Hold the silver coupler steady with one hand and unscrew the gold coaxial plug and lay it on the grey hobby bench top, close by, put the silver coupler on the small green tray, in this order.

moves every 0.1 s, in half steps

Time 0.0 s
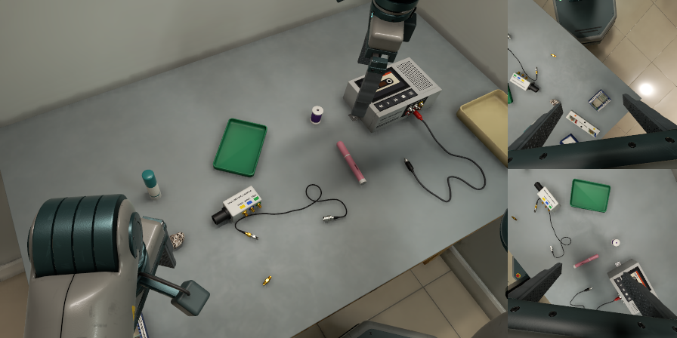C559 R557646385500600500522500598128e642573388 L469646279500600500478500402128e485590196

R501498498500500500460 L501498496500500500460
R496498492500500500460 L501498498503494499460
R491498484500500500460 L501496498503486497460
R476500464500502500460 L501494498506468494460
R458502444500504500460 L501492498510446489460
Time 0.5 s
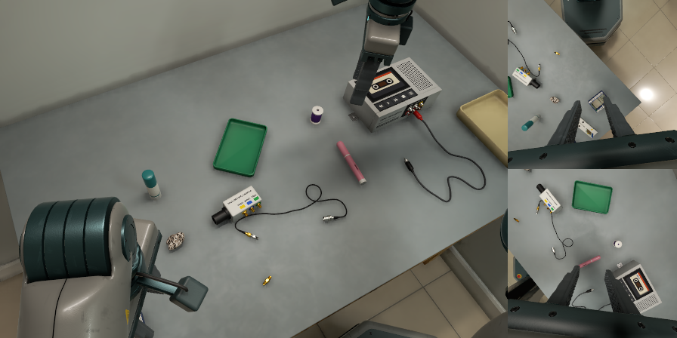C559 R554646382500600500523500597043e640572388 L469645279502600502489502401035e485590196

R444506428500506500474 L503492499512430483500
R436508419 L504494501511422479500
R435514417499504502500 L504494506510420476500
R437518418499504502500 L509494510509420473500e498504482
R436524419499506502500 L513494513507420473500
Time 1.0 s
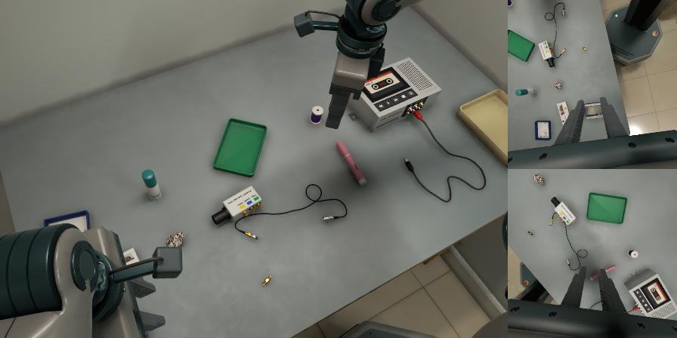C559 R541649367501600501526499597028e623562385 L470645281514598514544506411034e484592191

R438526422499506502500 L514494513506420470500
R438532420499506502500e398474478 L516496516504420470500
R438536422499506502500e399498493 L517498518503422467500
R439542425497506501500e397518505 L522500522500424464500
R440546427497506503500e395524505 L523500525498424461500
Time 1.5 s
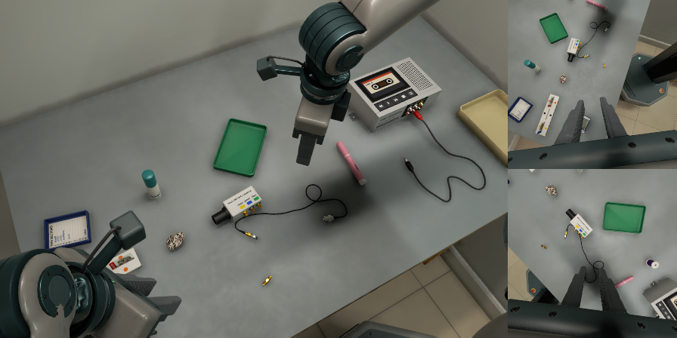C559 R528657351501600501530499595028e602557382 L473644285525593526586491449034e484592187

R443550430497506503500e395530505 L526502528496424461500
R445556431499506502500e394538507 L528502530495426458500
R448562434499506502500e393552510 L532504532493428458500
R452568437499506502500e395562511 L534506537492428455500
R454574442499506502500e399566510 L537506540488430454500
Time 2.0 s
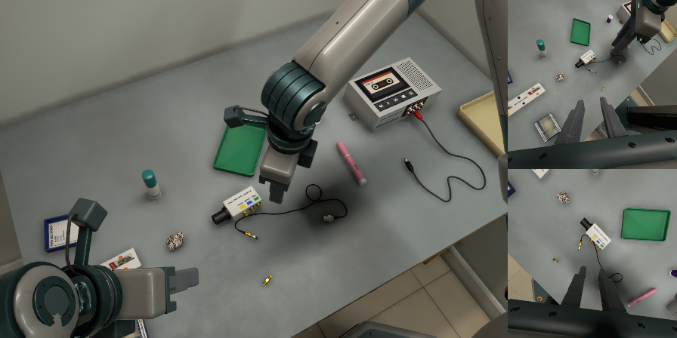C559 R517668339501600501534499594028e580565383 L478645291534587537594465495034e483594186

R458578448499506504500e403558499 L539508541487432451500
R464584456499506502500e410548491 L542506544488434449500
R470590463499506502500e417558495 L544508544486434449500
R478590471499506502500e429564499 L544508544486438449500
R484584478 L540508545484446453500
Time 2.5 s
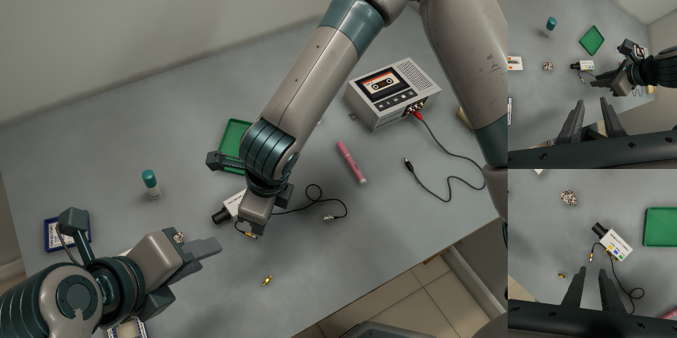C559 R510686330501600501538499593028e562576382 L487647301544577547566437541034e483595188

R492568487 L534508537488458460500
R496548492 L527504526491470472500
R501528496 L518502515495482484500
hold
R503504499
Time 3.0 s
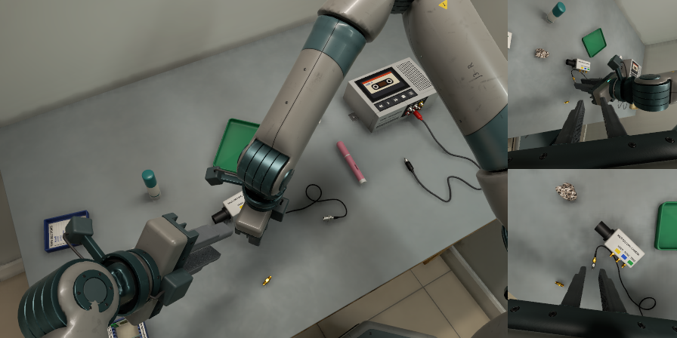C559 R509697329500600500539500592028e556582381 L492649307548571552542430557034e483596190

hold
L501498498500500500500
hold
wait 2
R503496497 L504498495
L504496495
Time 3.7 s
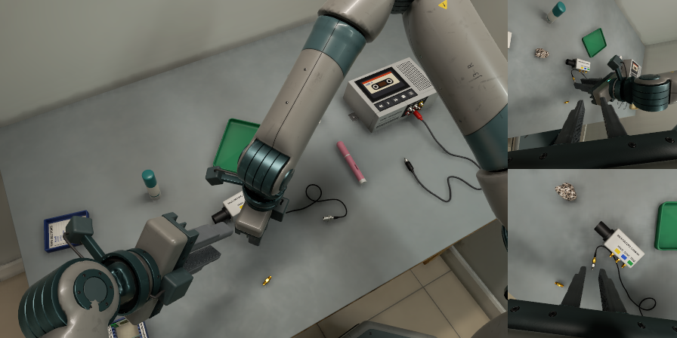C559 R509697329500600500539500592028e556582381 L492649307548571552542430557034e483596190

hold
R501496496
hold
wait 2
R501506498500502500491
R500516500500504500500
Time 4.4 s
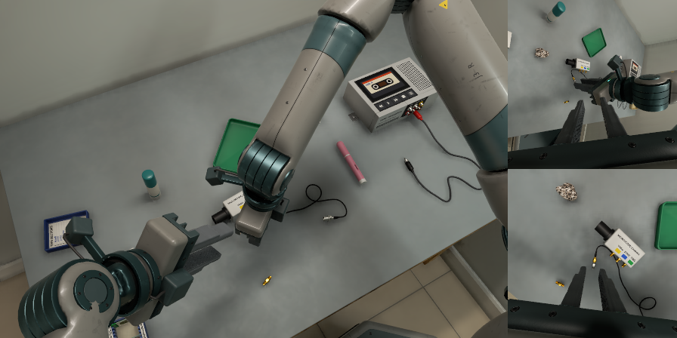C559 R509697328500600500539500592019e556582381 L492649306548571552542430557034e483596189

R500526500498506499500
R500530500498508499500
R501530498
R503528499
R501520498
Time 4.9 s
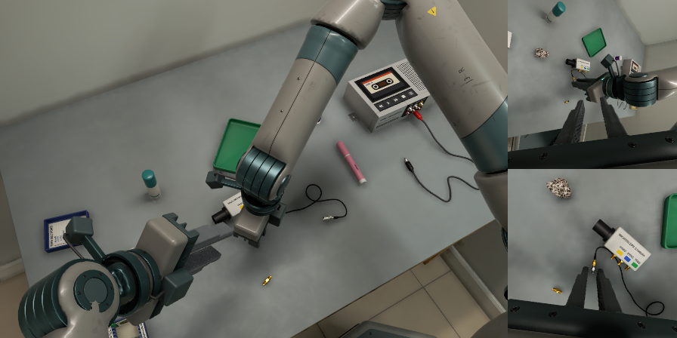C559 R508703329501600499543500590019e553585381 L492649306548571552542430557034e483596189

R501512496
R501506496
hold
R503500499
hold
hold
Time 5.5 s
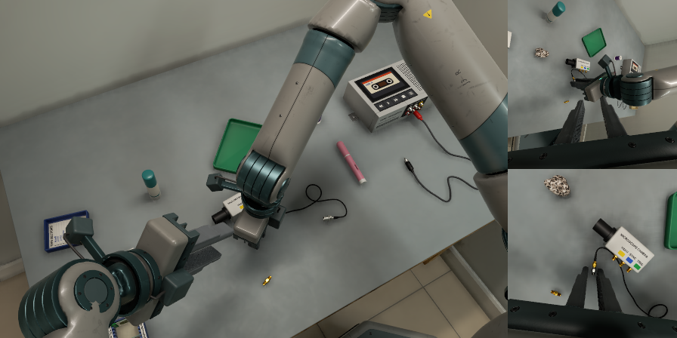C559 R508705329500600500543500590018e552586381 L492649306548571552542430557034e483596189

R503500499500500500482
hold
hold
hold
R501496496499498502500
R503490497499496502500
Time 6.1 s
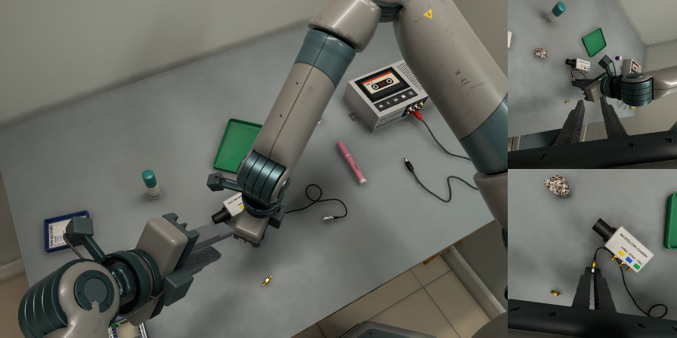C559 R509705329500600500542500591008e552586381 L492649306548571552542430557034e483596189

R504484499493484508500
R508480503487468514500e555520548
R509480505482454523500e580534569
R512482508480446529500
R512484508481444532500 L506504502
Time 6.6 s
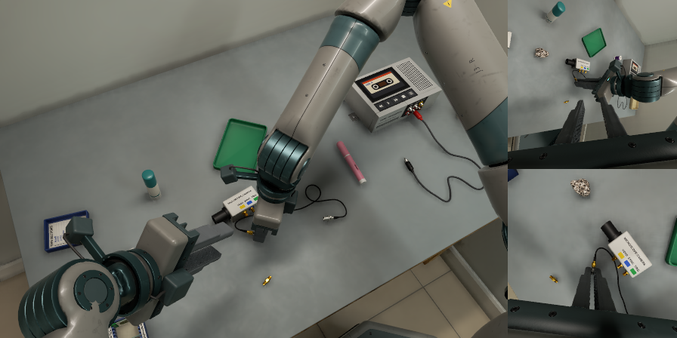C559 R510701330488598487516514598008e564589391 L492648307548571552542430557034e483596189

R516484510482444534500 L511512506
R518484510484446535500 L521528518
R519482513487446538500 L533546534
R523484514488448540500 L545564547
R524484517490448543500 L552572553
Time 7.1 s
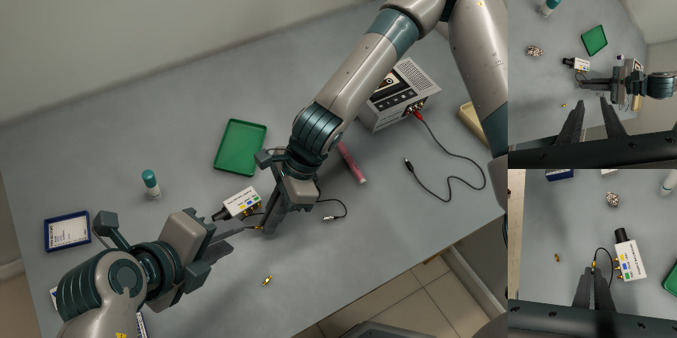C559 R514698333471591469472523593008e589601404 L498657313548571551542430557034e482599194

R528484518492450544500 L553576556e498532556
R530484518495450547500 L553574556e499534559
R531484521497452547500 L553574556e501534559
R533486522498454550500 L553574556e503536566
R531486521499460546500 L547566548e504534558
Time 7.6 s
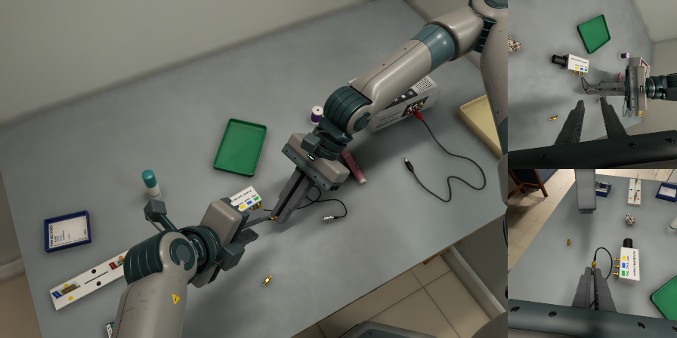C559 R520695338456577453436510576008e619623409 L509673325548571551542430557034e482605206

R525490515500470536500 L537550536e504528546
R516492510501482523500 L522530522e503518528
hold
R504498499501496504500
R503498499
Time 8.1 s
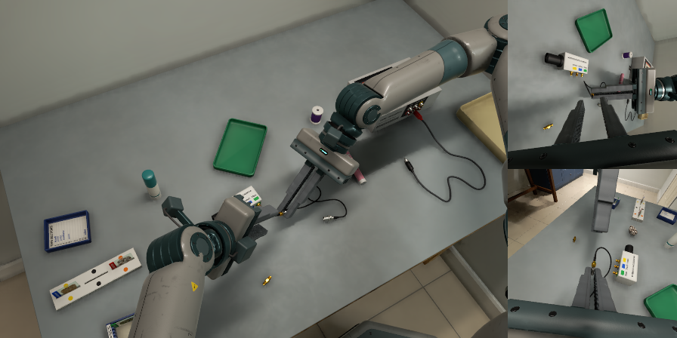C559 R522695339452570448427500569008e632636407 L512679329548571552542430557034e483608212

hold
hold
L507508504501500498490
L515518511
L523532520
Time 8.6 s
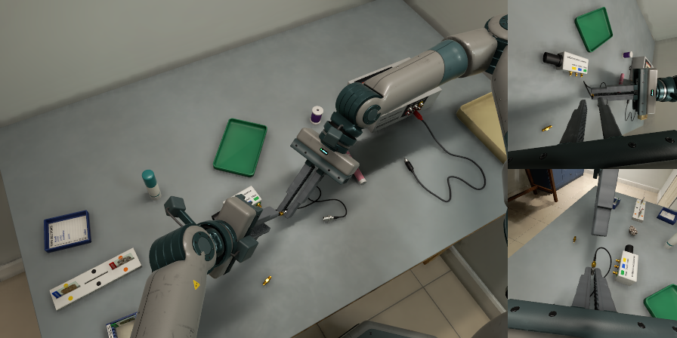C559 R522695339452571448427500569008e633637407 L514681330549570552541429557024e483610213

L528538529503504503500
L530540529520530523500
L529538527538558543500
L524532523554580558500
L520526517560588565500
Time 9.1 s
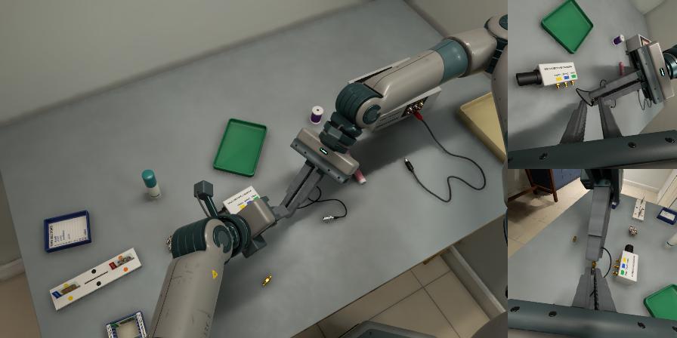C559 R522695339452571448427500569008e632636407 L519689336549571551571434523024e483619219

L514518513564590568500
L510510508560586565500
L507504504543562546500
hold
hold
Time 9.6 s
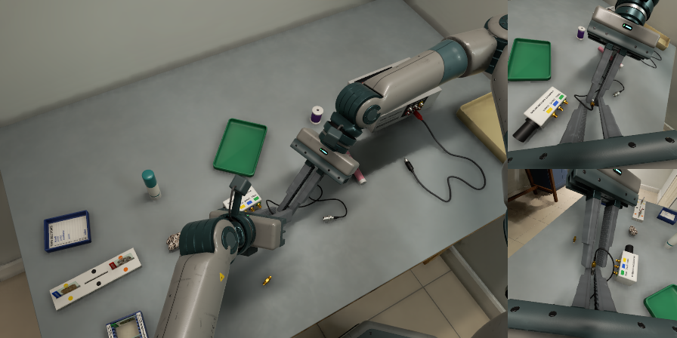C559 R522695339452571448427500569008e633636407 L521691338548571551587464468024e483630219

hold
hold
hold
L501498496500500500476
hold
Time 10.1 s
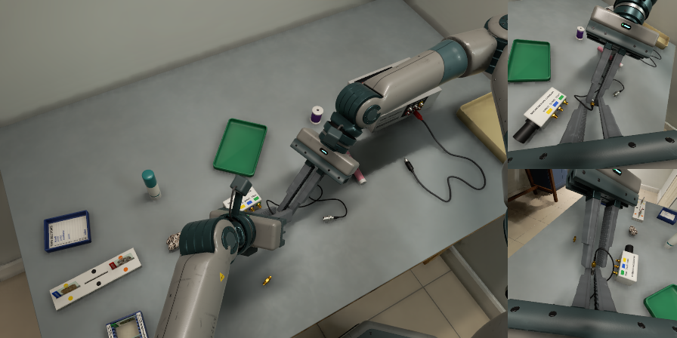C559 R522695339452571448427500569008e633636407 L521691338549571551587464467024e483630219

hold
hold
L501498498489484488500
Re497496501 L501498498469454466500e503472509
L501498498450428447500
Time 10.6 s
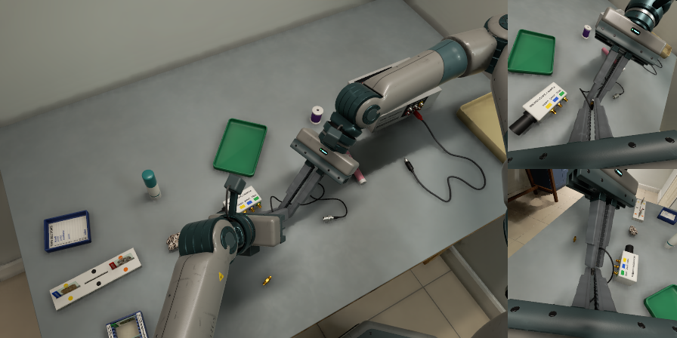C559 R522695339452571448427500568008e632636407 L521691338549571551587457477007e483629219

L501498498440412435500
L501496498436406432500
L501496496434404431500
L501496496434404431500
L501496496434404431500
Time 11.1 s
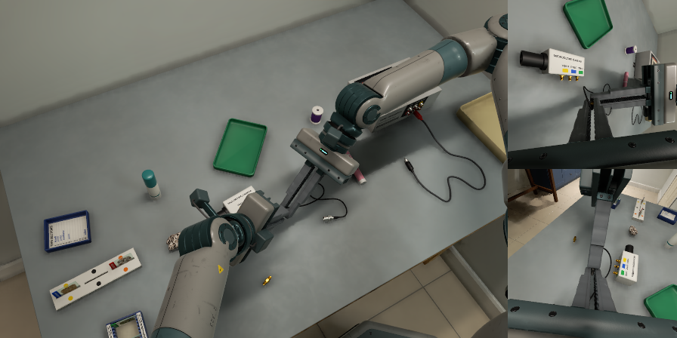C559 R522695339452571448427500568008e632636407 L521691338549570552539430559007e484617222

L499496497434404431500
L499496497435404430500
L499496497435404430500
L499496496435406430500
L499496496434406431500
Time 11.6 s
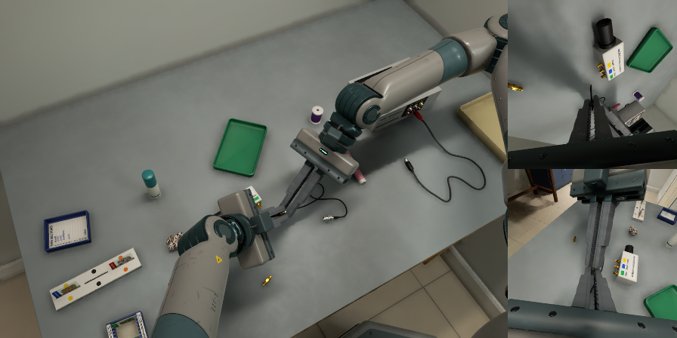C559 R522694339452570448427500568008e632636407 L521691338549570552456468584007e488606226

L499496496433406431500
L499496496433406431500
L499496496434406431500
L499496496445422444500
L499496496465450465500
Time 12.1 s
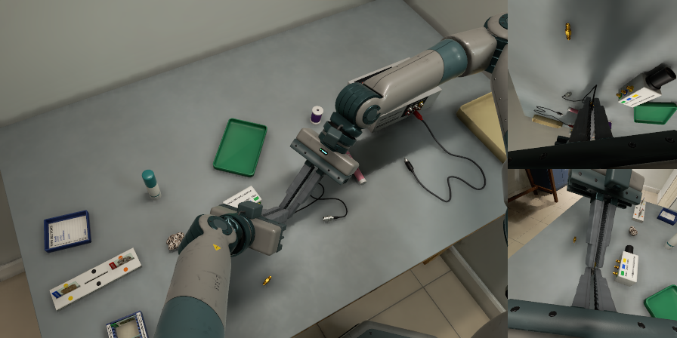C559 R522694339452570448427500568008e632636407 L521691338549570551414531539007e494596232

hold
hold
hold
hold
L501498496523534525510
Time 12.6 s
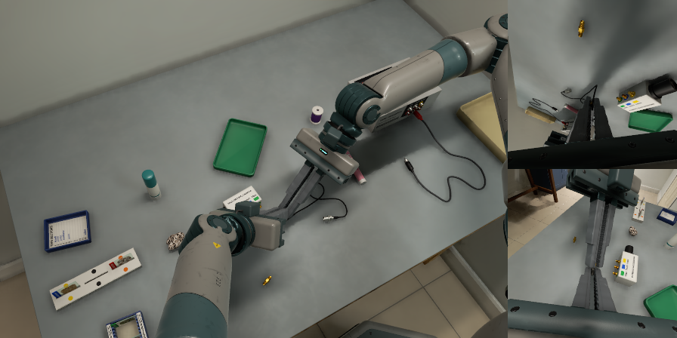C559 R522694339451570448427500568008e632636407 L520691338549571551413536533010e495594233

L501498496545568549508
L503500497564594568500
L503500499568600574500
L503500499570602574500
L502498501570602574500
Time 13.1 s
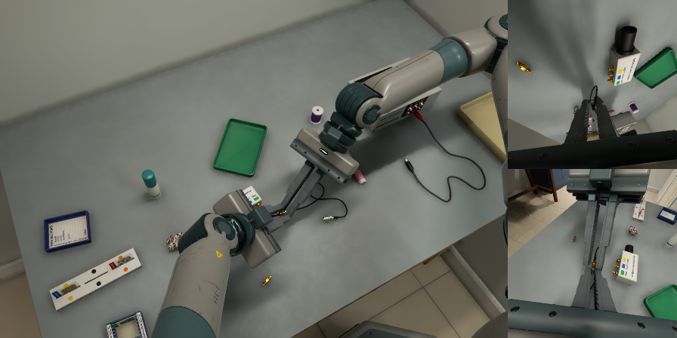C559 R522695339452571448427500569008e632636407 L521691338549571551452473584015e490602228

L502498501570602574500e478556478
L503498499570602574500
L501498498570600574500
L501498496570602574500
L501498498570602574500
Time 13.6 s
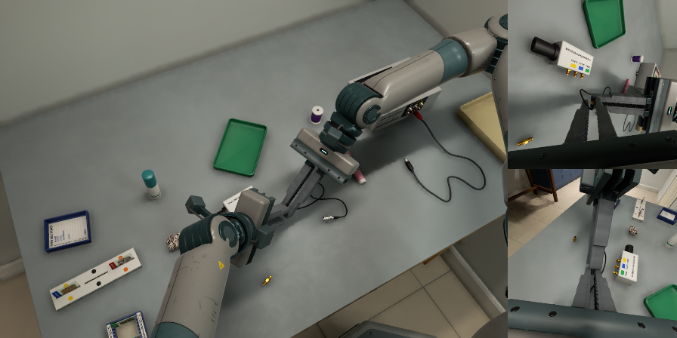C559 R522695339452571448427500569008e632636407 L521691338549571551531432566015e485614223

L501498498570602574500
L501498498571602572500
L501498498571602572500
L501498498570602574500e496562488
L503498499570602574500
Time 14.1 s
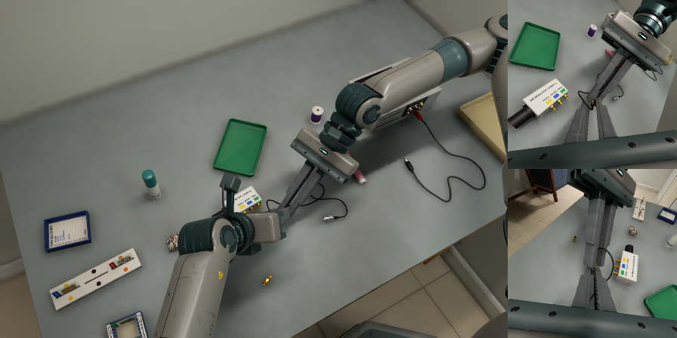C559 R522695339452571448427500569008e632636407 L521691338549571551586451485015e483628220

L503498499570602574500
L503500499570602574500
L501500498570602574500
L501498498567596569500e504546501
L501498498549568550500
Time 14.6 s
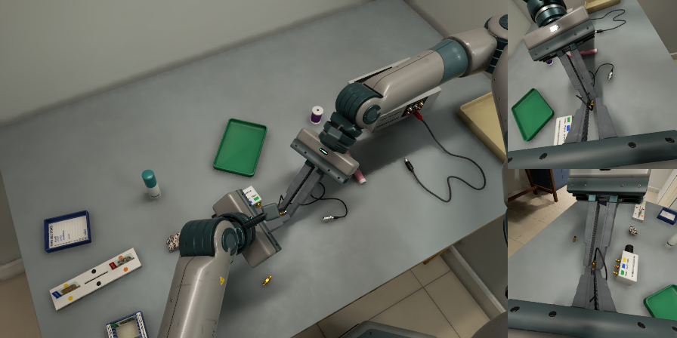C559 R522695339452571448427500569008e633636407 L521691338549571551550525417015e483639218

L501498498526538528500
hold
hold
hold
hold
L501498496500498500485
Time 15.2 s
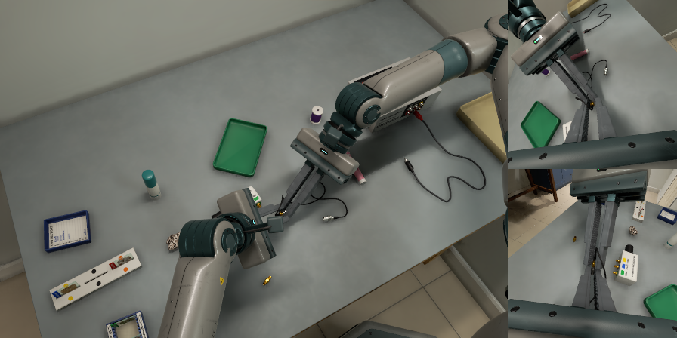C559 R522695339452571448427500568008e632636407 L521691338549571551539535415015e483641218

hold
L501498496500500500500
hold
L501498498487482487500
L501498498466450463500
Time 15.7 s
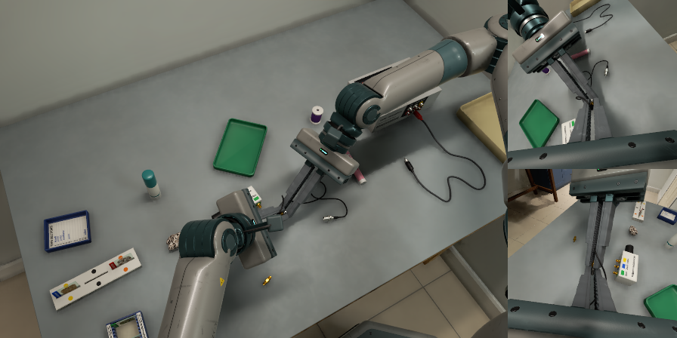C559 R522695339452571448427500568008e632636407 L521691338549571551545530416007e483640218

L501496496448422442500
L501496496436406432500
L501496496431400428500
L501496496430398426500
L501496498430398426500
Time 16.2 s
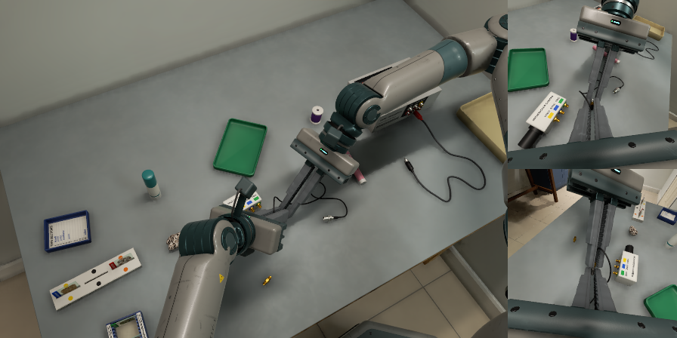C559 R522695339452570448427500568008e632636407 L521691338549571551587465466007e483632219

L501496498430398426500e505438510
L501496498430398426500
L501496496430398426500
L501496496430398426500
L499496496430398426500
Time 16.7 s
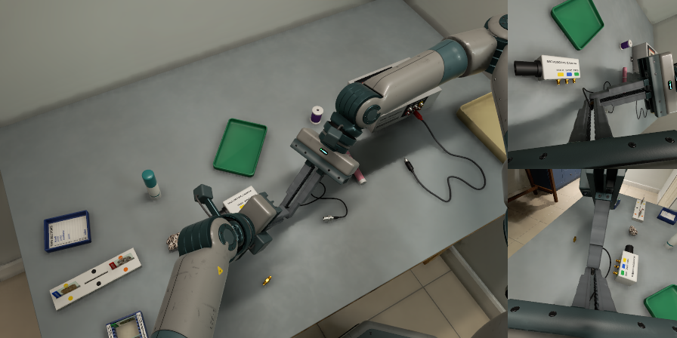C559 R522694339452570448427500568008e632636407 L521691338549570551549429551007e484619221

L499496496430398426500
L499496496430398426500
L499496496429398428500
L499496496429400428500
L499496496430400426500
